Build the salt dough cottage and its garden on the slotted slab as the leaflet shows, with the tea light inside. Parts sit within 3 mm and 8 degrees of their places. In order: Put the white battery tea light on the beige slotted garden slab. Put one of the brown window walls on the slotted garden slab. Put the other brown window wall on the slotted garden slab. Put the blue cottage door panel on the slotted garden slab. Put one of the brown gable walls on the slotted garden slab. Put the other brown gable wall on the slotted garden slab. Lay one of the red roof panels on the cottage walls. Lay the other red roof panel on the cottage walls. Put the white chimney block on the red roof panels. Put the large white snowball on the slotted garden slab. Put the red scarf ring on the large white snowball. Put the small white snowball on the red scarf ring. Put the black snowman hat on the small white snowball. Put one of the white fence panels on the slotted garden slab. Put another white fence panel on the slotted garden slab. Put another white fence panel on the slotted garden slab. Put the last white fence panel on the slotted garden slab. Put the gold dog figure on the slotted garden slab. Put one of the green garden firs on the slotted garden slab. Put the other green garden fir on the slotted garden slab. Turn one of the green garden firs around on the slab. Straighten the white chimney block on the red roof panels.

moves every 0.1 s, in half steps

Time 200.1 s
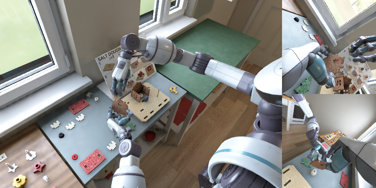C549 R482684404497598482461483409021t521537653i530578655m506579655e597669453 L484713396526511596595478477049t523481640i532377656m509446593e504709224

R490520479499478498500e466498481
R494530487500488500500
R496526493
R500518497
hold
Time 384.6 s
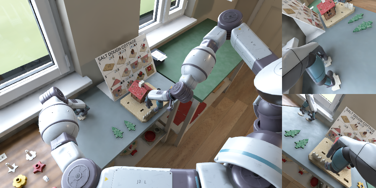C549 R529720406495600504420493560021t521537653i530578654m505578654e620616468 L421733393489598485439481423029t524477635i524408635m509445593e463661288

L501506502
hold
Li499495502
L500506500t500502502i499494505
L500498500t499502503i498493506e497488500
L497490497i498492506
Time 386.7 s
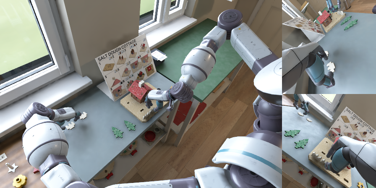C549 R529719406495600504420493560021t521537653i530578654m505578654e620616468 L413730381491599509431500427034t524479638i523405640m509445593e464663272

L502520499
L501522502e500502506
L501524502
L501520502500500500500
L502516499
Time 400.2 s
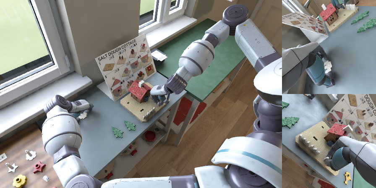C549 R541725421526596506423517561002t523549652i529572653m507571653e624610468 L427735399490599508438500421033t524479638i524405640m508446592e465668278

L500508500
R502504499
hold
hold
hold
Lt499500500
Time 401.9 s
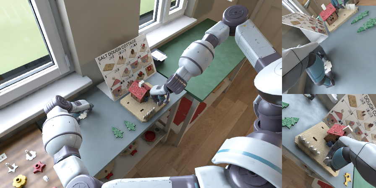C549 R540725421525597507422516561002t523549652i529572653m506570652e624611468 L427736399490599509438501421033t523479638i523405639m508446592e465669278

R494504500
R496504498503500503500
R497504497505500506500
R505506496507500512500
R509508495510500518500
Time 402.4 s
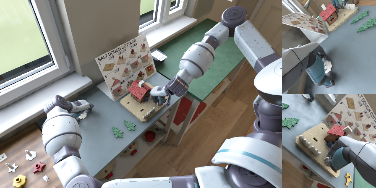C549 R540726420520598510422509561002t523549652i529572653m506570652e624612469 L427736399490599509438501421033t523479638i523405639m508446592e465669278

R513510497508500525500e534544516
R514510498503500526500e554562520 Le498496501
R511506501501500517500e543548514 Li500499502
Re521524506
hold
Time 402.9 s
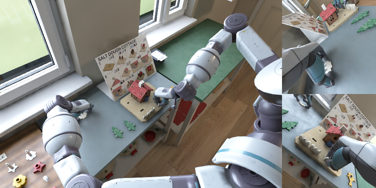C549 R542727420505599513421496562002t523549652i529572653m506570652e632622472 L427735399490599509438501421032t523479638i523405640m508446592e465668278

Li500499501
hold
Li500499500
L498510501t501497495i501503495
L497514500t501495495i501504495
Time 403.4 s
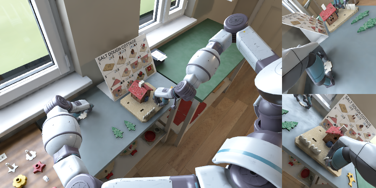C549 R542727420506599513421496562002t523549652i529572653m506570652e633622472 L427736399490599509438501421030t524477636i524406637m508446592e465668278

L499514498i501505496
L499508498i501505499
Lt500499500i500505500
Lt500502502i500501500
Lt500499502i500502499m500500498
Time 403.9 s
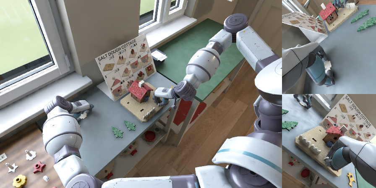C549 R542727420506599513421496562002t523549652i529572653m506570652e633622472 L427737399490599508438501421026t524475634i525410635m508446592e465668279

Lm500500496
Lt501496498i501504499
Lm501500496
Lm501500497
Li500504500m500500497
L500504500
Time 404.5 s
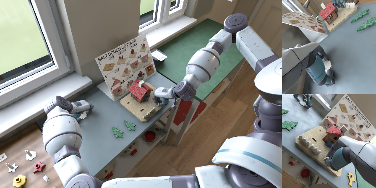C549 R542727420506599513421496562002t523549652i529572653m506570652e633622472 L427737399490599508438500421025t525474633i525411634m509446586e465668279

Rt500510497i500494498m500496498 L500502500m500499499
R500500500t499500500i500499500m500499500 L500500500
R499498498t500499500i500501500m500501500 L500496500
L500492500
Rt500500499i500501500m500501500 L498486501
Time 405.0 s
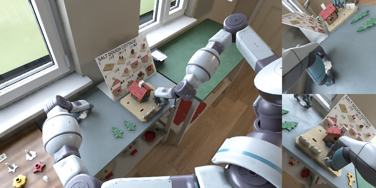C549 R542726420506599513421496562005t523547652i529573653m506572653e632622472 L427736399490599508438500421025t525473633i525411635m509445585e465668278

Rt500499500i500501500m500501500 L500484500
R500500500501502502500t500497500i500504500m500504500 L500480500t500496499i501505499m500500498
Rt500496500 L500476500
R500496500500500500500t500496500 L502478499501502502500t500495499i501506499m500500496
R500488500t499495501i500502501m500502501 L510484497504506505500t500494498i501507498
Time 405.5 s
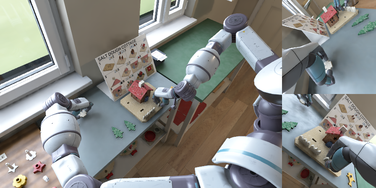C549 R542726420505599514422496562014t523542652i529577653m506576653e632622472 L427731399489599509437500422024t525473633i525411636m509445582e464666278

R499476498t499495501i500502501m500502501 L522488492506512510500
R498462494i500501501m500502501e500472497 L534486487510518518500i501506498m500499498
R490458479493504501500m500502501e493470495 L540484482514524522500t499496499i500504499e501492442
R478460456482510500500e478480495 L541484481515526524500t499497499m499500500
R459466445473516499500e462490493 L540480482515526524500t500496499m500501501
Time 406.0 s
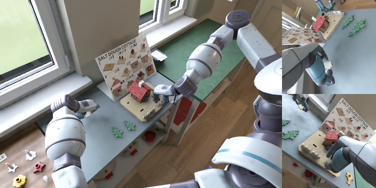C549 R539717413506600505425501566020t522538653i529579654m506578654e631617471 L435726396474594522425495435025t524473633i525411636m508444580e464664266

R445474450470518499500e457498492 L543488482514526522500t500497499
R427474462469518500500t499499500e458502491 L541484484515526524500
R417474473470518502500e457502489 L541486484515526524500m500500501
R411474481470516502500 L541484481514526522500t500496499i501505498
R405476486470516502500 L541484481514528522500t500497499
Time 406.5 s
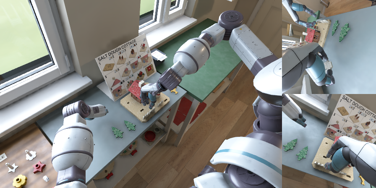C549 R521711405505598480435518574021t521537653i529579654m506578654e620617468 L445723392463584539414486450024t524473633i525411636m509445581e466664252

R401476492470516502500 L541484484515528524500t500496499
R400476493471518503500e454514486 L540488482515526524500t500497499
R401476492471518503500e453516485 L538486483514526522500t500496499
R402476489471518503500e452518483 L540486482514526522500m500500499
R403478490473518502500e450522482 L540486482515526524500t500495498i500506498m500499498
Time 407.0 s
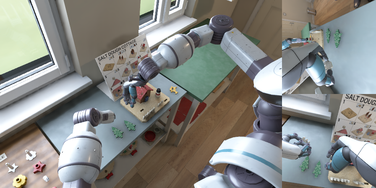C549 R495704401499589455446538576021t521537653i529579654m506578654e607622464 L455718389459569559409472469024t524473634i525411635m509445581e469662241

R401478492473518502500e448524479 L540486482515526524500i501507498
R401478492470518502500e451530479 L540488482514526522500t500494498
R402478489471518503500e448532476 L536486483514526522500m500500499
R418490483476514502500e454528476 L532488486511522519500
R444510474484510503500 L522490489510516515500
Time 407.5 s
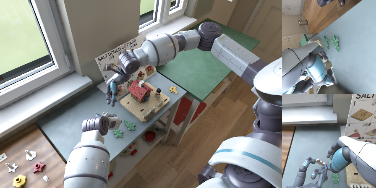C549 R469699396491574434458557570021t521537653i529579654m506578654e593629458 L465714385461551576412455485025t524473634i525411636m509444579e472660231

R470520470 L513494494506510508500i501506498
R489524475498502501500 L507500496503506503500t500497499i500504499
R497516487 Lm500500502
Lm500501503
hold
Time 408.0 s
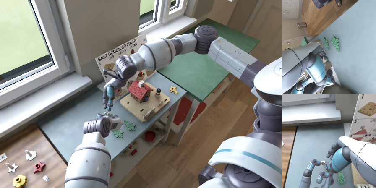C549 R466703391489573433458558570021t521537653i529579654m506578654e589632456 L466713384463549579412453487024t524473634i525411636m509445581e473659229

Lm500501502
hold
Lm499503499
hold
hold
Lm500502499
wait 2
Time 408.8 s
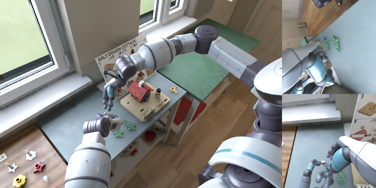C549 R466703391489573433458558570021t521537653i529579654m506578654e589632456 L466713384463549579412453487022t524473634i525411636m508449580e473659229

hold
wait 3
R500502494504502502500
R500506487510504505500
R499514480511504507500
R496520477510504505500
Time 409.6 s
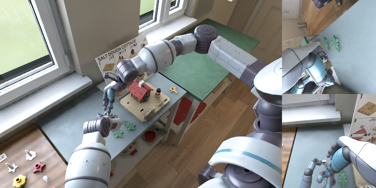C549 R466705389485577438458552574021t521537653i529579654m506578654e588631455 L466713384463549579412453487022t524473634i525411636m508449580e473659229

R496524477505502503500
R496524480
R496520485e488504492
R497514490
hold
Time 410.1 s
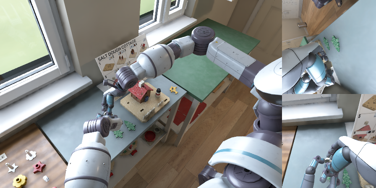C549 R465710385484577439458551575020t521537653i529579654m506578654e585633453 L466713384463549579412453487022t524473634i525411636m508450580e473659229

L500500500
hold
hold
Rt502516497i501487496m500487494
Rt504522494
Rt504521494i500487496m501487494
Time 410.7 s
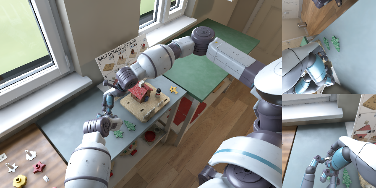C549 R465710385484577439458551575003t523546652i531570652m506570651e585633453 L466713384463549579412453487022t524473634i525411636m508450580e473659229

Rt504524490i499487494m501488493
Rt504525489
hold
hold
Ri500487495
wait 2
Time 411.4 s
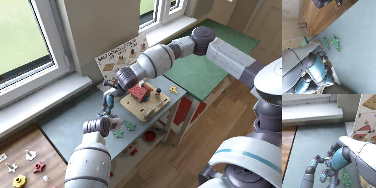C549 R465710385484577439458551575002t523547651i531570652m506569650e585633453 L466713384463549579412454487022t524473634i525412636m508450580e473659229

Rt499505499i499503501m500506504 Lt500498499i500502499
Rt500514496i498497499m500503503 L497500500t500499500i500499500
Rt501522492i498490497m500499501 Lt500501500
Rm500494497 Li500499500
Ri500486495m500491496 L500500500t500502500i500499500
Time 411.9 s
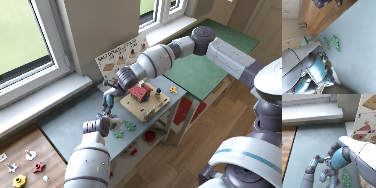C549 R465710385484577439458551575002t522550651i529573653m506573653e585633453 L466713384463549579412454487023t524474634i525410636m508450580e473659229

Rt502519493i500485495 Lt500502500i500498500
Lt500505504i499495503m500500501
Ri500486495 L502498499t499505504i499495504m500499506
L509490482m501499507
L516480466t499501501m501499507
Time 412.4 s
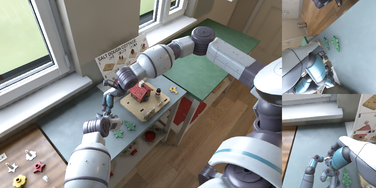C549 R465710385484577439458551575002t522549652i530572653m506572652e585633453 L467713383463549579412453487032t524479638i524405639m508449585e474658228

R504494502502494499500 L521472456m500498506
R511488504506488498500 L521474459m500497505
R519478510507478496500 L513484476
R524472516509468495500
R527468519509464495500 Lm500499501
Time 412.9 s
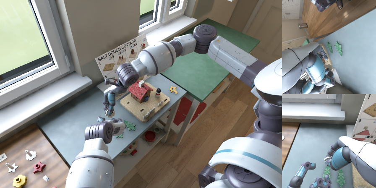C549 R469706387494581441449548571002t522549652i530572653m506572652e587630454 L470708375463549579412453487033t523479638i524405640m509446592e476653220

R527468517510462494500e515472508
R529466515510462494500e514470507
R529466515510464494500e512472505
R530470514509464495500e514482507
R531474515509462495500e514484507
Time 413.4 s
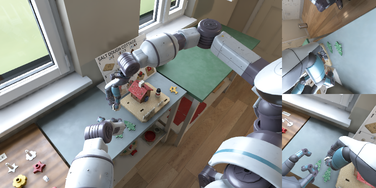C549 R477698391516585450430545555002t522549652i530572653m506572652e591623456 L470708375463549579412453487033t523479638i524405640m509445593e476653220

R530478517509462495500e514488507
R528476518507462496500e514488507
R530480514506462495500e514492507
R530482514506462495500e510494505
R529482515506462498500e512490505 Le498492501
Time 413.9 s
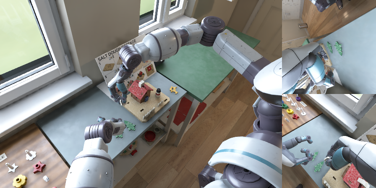C549 R486692396534587465416545531002t522549652i530572653m506572652e594621458 L470708375463549579412453487033t523479638i524405640m509445593e476654220

R531488515505462496500
R531488515505462496500
R533492514505462496500
R531492515504462499500t503519492m501491496
R531492515503462497500
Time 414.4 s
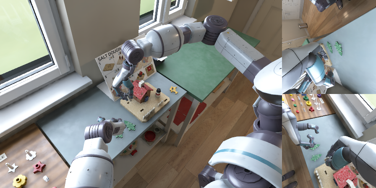C549 R494690400544588481411546506002t523549652i530572653m506572652e598621460 L470708375463549579412453487033t523479638i524405640m509445593e476653220

R533496514503462497500e514498507
R533496514502462499500e514498507
R533498514502462499500e514500507
R533500514502462499500
R531502515502462499500
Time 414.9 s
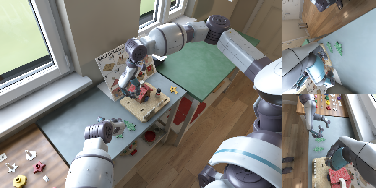C549 R502689405548588499415547476002t523549652i530572653m506571652e602621462 L470708375463549579412453487033t523479638i524405640m509445593e476653220

R533502517499462498500
R534500516499462498500
R532502513500464500500
R521502509500478500500
R508500504
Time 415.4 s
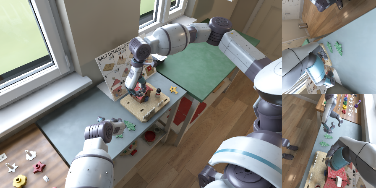C549 R511689410546588515427546449002t523549652i530572653m506571652e606624464 L470708375463549579412453487033t523479638i524405640m509445593e476653220

hold
hold
hold
hold
R514500507500484500500e508498504
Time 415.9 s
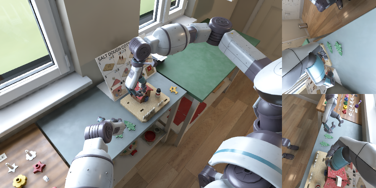C549 R511689410546588515428547449002t523549652i530572653m506571652e606624464 L470708375463549579412454487033t523479638i524405640m509445593e476653220

R527502511498468501500e516502507
R536502514497462503500e525508511
R537500516497462503500e527506511
R535502517497462503500
R534502516496462501500
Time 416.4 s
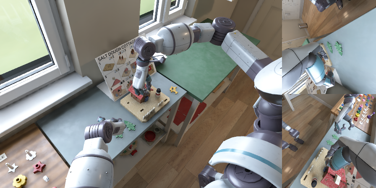C549 R519689414537589526446544428002t523549652i530572653m506571652e612625467 L470707376463549579412453487033t523479638i524405640m509445593e476652220

R535504517496462501500
R535504517496462501500t502519493m500491495
R535504517495462504500
R536506514495462504500e529510510
R537508516494464502500e532508510
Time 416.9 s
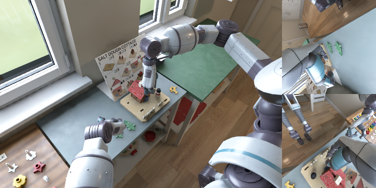C549 R527691418524591533472539412002t523549652i530572653m506570652e620629469 L470708375463549579412454487033t523479638i524405640m509445593e476653220

R535510517493464504500e535512510
R535512520494464505500e536516509
R537514519494462505500e536518509
R537514519492462506500e535516507
R535518517491464505500e538518507
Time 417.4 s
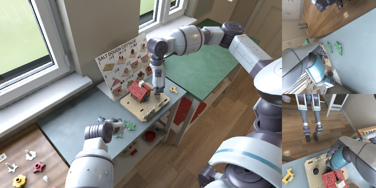C549 R536694423508594532502532405002t523549652i530572653m506570652e630633472 L470708375463549579412454487033t523479638i524405640m509445593e476653220

R534516519491464505500
R535518520492464506500
R536524522492464506500
R537524519491464508500
R535524520491464508500
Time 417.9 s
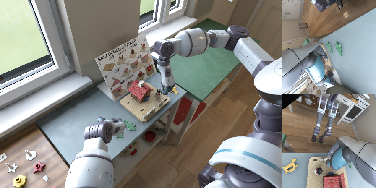C549 R544699427493596526528527408002t523549652i530572653m506570652e641639473 L470708375463549579412454487033t523479638i524405640m509445593e476652220

R535526520491464508500e545512504
R535530520491464508500
R535532520489466509500
R534532521489466509500
R534532521489466509500
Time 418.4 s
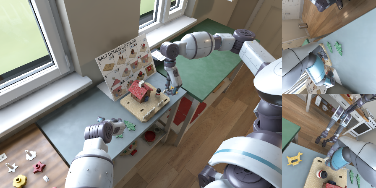C549 R553707432478597510556521420002t523549652i530572653m506570652e653643474 L470708375463549579412454487033t523479638i524405640m509445593e476653220

R531536518489466509500
R524536516491470508500
R513540510494476505500e512512498
R500542503495484504500
R490538495497490503500
